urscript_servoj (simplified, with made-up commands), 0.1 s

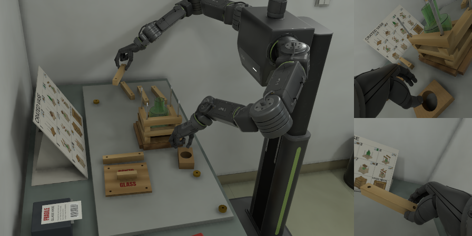R joints 90 73 -108 107 40 -38 92, 571 -336 1040, 26 30 -92, 91 -39 13, 17, tips 13 23 105, 20 52 106, 6 52 105, -8 36 47, -18 35 43. L joints 76 56 -113 128 22 -56 82, 418 144 934, -2 -3 -100, -95 30 1, 31, tips 13 -18 104, 20 -61 105, 6 -61 105, -9 -34 55, -18 -33 50. Torso joints 826. Base. Camera 770 1274 1788, -24 -82 -53, -97 25 5
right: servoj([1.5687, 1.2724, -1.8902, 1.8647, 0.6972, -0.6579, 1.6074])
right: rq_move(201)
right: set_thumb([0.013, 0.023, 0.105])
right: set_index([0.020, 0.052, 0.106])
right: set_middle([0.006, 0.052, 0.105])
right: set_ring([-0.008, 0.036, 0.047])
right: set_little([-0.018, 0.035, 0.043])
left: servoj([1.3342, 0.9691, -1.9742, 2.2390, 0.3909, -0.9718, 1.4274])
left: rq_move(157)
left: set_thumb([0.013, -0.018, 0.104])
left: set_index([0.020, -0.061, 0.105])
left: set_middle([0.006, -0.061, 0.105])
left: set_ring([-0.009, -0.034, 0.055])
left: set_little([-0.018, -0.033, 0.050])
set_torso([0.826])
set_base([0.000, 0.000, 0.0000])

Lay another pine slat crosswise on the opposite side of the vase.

right: servoj([1.6853, 1.2789, -1.9594, 1.8640, 0.9825, -0.5271, 1.2418])
right: rq_move(248)
right: set_thumb([0.015, 0.041, 0.099])
right: set_index([0.019, 0.043, 0.103])
right: set_middle([0.005, 0.044, 0.102])
right: set_ring([-0.008, 0.035, 0.048])
right: set_little([-0.018, 0.034, 0.044])
left: servoj([1.2577, 0.9331, -1.9913, 2.2691, 0.2611, -1.1232, 1.5880])
left: rq_move(156)
set_base([0.000, 0.000, 0.0001])
